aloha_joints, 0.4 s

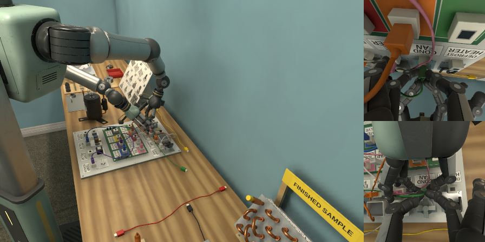R joints 79 15 -129 46 -60 43 78, 545 -199 74, -37 23 -90, 65 76 -8, 0, tips 0 -9 142, 23 97 133, 0 8 145, -23 97 133. L joints 53 5 -99 72 -17 -33 -6, 537 -191 54, 44 -49 -75, 69 72 -6, 8, tips 0 10 141, 23 -78 145, 0 -16 146, -23 -79 144. Torso joints 926. Base. Camera -471 -826 807, 79 32 -53, 40 -91 5
[0.920, 0.079, -1.723, 1.261, -0.292, -0.584, -0.105, 0.06, 0.000, 0.010, 0.141, 0.023, -0.078, 0.145, 0.000, -0.016, 0.146, -0.023, -0.079, 0.144, 1.380, 0.261, -2.258, 0.800, -1.054, 0.757, 1.361, 0.00, 0.000, -0.009, 0.142, 0.023, 0.097, 0.133, 0.000, 0.008, 0.145, -0.023, 0.097, 0.133, 0.926, 0.000, 0.000, 0.000]

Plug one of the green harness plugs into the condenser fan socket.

[0.908, 0.066, -1.725, 1.220, -0.289, -0.566, -0.108, 0.00, 0.000, -0.025, 0.115, 0.023, -0.078, 0.145, 0.000, 0.041, 0.092, -0.023, -0.077, 0.145, 1.345, 0.227, -2.291, 0.729, -1.037, 0.790, 1.350, 0.00, 0.000, 0.015, 0.127, 0.023, 0.088, 0.140, 0.000, -0.031, 0.116, -0.023, 0.088, 0.140, 0.924, 0.000, 0.000, 0.000]
